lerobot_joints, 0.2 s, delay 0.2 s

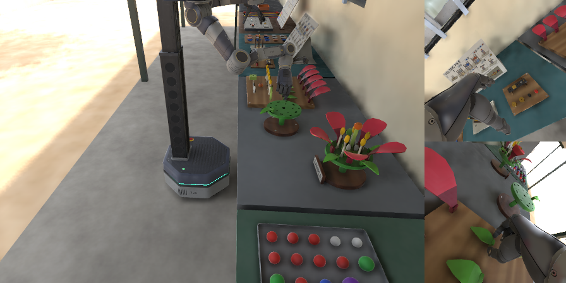R joints 29 53 -73 66 19 -110 116, 530 -285 882, -6 -1 -100, 1 -100 1, 13, tips 15 27 124, 15 67 125, 7 43 74, -10 40 66, -22 39 59. L joints -17 99 82 122 -66 -102 -102, 370 371 1112, -1 0 -100, -100 0 1, 96, tips 15 12 123, 21 -106 124, 4 -106 125, -13 -107 122, -28 -104 102. Torso joints 649. Base. Camera 272 -1591 1519, -8 81 -58, 100 9 -2
{"right_j1.pos": 29.3, "right_j2.pos": 53.3, "right_j3.pos": -73.2, "right_j4.pos": 66.5, "right_j5.pos": 18.7, "right_j6.pos": -109.7, "right_j7.pos": 115.5, "right_grip.pos": 13, "right_thumb_x.pos": 15.0, "right_thumb_y.pos": 27.4, "right_thumb_z.pos": 124.5, "right_index_x.pos": 15.0, "right_index_y.pos": 66.8, "right_index_z.pos": 125.3, "right_middle_x.pos": 6.6, "right_middle_y.pos": 43.3, "right_middle_z.pos": 74.0, "right_ring_x.pos": -9.6, "right_ring_y.pos": 40.2, "right_ring_z.pos": 65.9, "right_little_x.pos": -21.6, "right_little_y.pos": 39.1, "right_little_z.pos": 59.3, "left_j1.pos": -17.0, "left_j2.pos": 98.8, "left_j3.pos": 81.5, "left_j4.pos": 122.5, "left_j5.pos": -66.1, "left_j6.pos": -101.6, "left_j7.pos": -101.8, "left_grip.pos": 100, "left_thumb_x.pos": 15.1, "left_thumb_y.pos": 12.0, "left_thumb_z.pos": 123.1, "left_index_x.pos": 21.1, "left_index_y.pos": -105.7, "left_index_z.pos": 124.2, "left_middle_x.pos": 4.0, "left_middle_y.pos": -106.2, "left_middle_z.pos": 125.3, "left_ring_x.pos": -12.5, "left_ring_y.pos": -106.9, "left_ring_z.pos": 121.5, "left_little_x.pos": -28.1, "left_little_y.pos": -104.4, "left_little_z.pos": 102.2, "t1.pos": 648.9, "forward.pos": 0.0, "left.pos": 0.0, "turn_left.pos": 0.0}

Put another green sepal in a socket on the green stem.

{"right_j1.pos": 29.2, "right_j2.pos": 53.2, "right_j3.pos": -73.2, "right_j4.pos": 66.3, "right_j5.pos": 18.7, "right_j6.pos": -109.5, "right_j7.pos": 115.6, "right_grip.pos": 1, "right_thumb_x.pos": 15.1, "right_thumb_y.pos": 34.8, "right_thumb_z.pos": 124.5, "right_index_x.pos": 16.1, "right_index_y.pos": 58.7, "right_index_z.pos": 125.3, "right_middle_x.pos": 6.6, "right_middle_y.pos": 43.2, "right_middle_z.pos": 73.7, "right_ring_x.pos": -9.6, "right_ring_y.pos": 40.4, "right_ring_z.pos": 65.8, "right_little_x.pos": -21.1, "right_little_y.pos": 39.1, "right_little_z.pos": 58.8, "left_j1.pos": -17.0, "left_j2.pos": 98.8, "left_j3.pos": 81.5, "left_j4.pos": 122.5, "left_j5.pos": -66.1, "left_j6.pos": -101.6, "left_j7.pos": -101.8, "left_grip.pos": 100, "left_thumb_x.pos": 15.1, "left_thumb_y.pos": 12.0, "left_thumb_z.pos": 123.1, "left_index_x.pos": 21.1, "left_index_y.pos": -105.7, "left_index_z.pos": 124.2, "left_middle_x.pos": 4.0, "left_middle_y.pos": -106.2, "left_middle_z.pos": 125.3, "left_ring_x.pos": -12.5, "left_ring_y.pos": -106.9, "left_ring_z.pos": 121.5, "left_little_x.pos": -28.1, "left_little_y.pos": -104.4, "left_little_z.pos": 102.2, "t1.pos": 648.9, "forward.pos": -0.2, "left.pos": -0.2, "turn_left.pos": 0.0}
